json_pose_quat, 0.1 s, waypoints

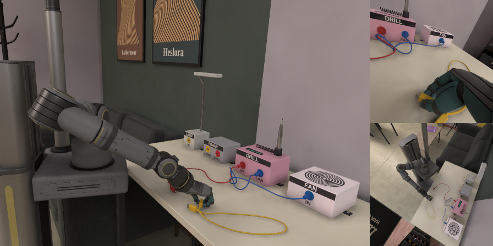R 403 -190 16, 19 43 -88, 91 -41 0, 7, tips 13 28 105, 18 48 106, 4 49 105. Base. Camera 126 -905 460, 27 93 -23, 96 -27 4
{"arm": {"position": [0.403, -0.190, 0.016], "rotation": [0.134, -0.814, -0.527, -0.205], "gripper": 0.007, "thumb": [0.013, 0.028, 0.105], "index": [0.018, 0.048, 0.106], "middle": [0.004, 0.049, 0.105]}, "base": [0.000, 0.000, 0.000]}

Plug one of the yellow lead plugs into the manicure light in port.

{"arm": {"position": [0.402, -0.190, 0.017], "rotation": [0.127, -0.814, -0.529, -0.205], "gripper": 0.000, "thumb": [0.014, 0.044, 0.099], "index": [0.018, 0.038, 0.102], "middle": [0.004, 0.046, 0.103]}, "base": [0.001, 0.000, 0.000]}
